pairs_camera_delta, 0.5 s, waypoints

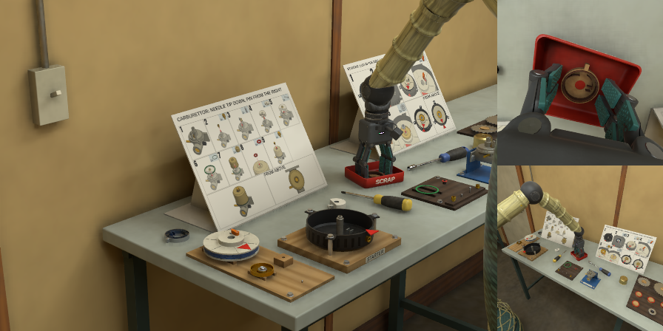R 344 15 2278, 0 94 34, -90 15 -40, 66. Camera 809, -1 -94 -34

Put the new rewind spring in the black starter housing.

position x=-8 y=-46 z=-30 rotation rx=+1.1 ry=+2.3 rz=+1.7
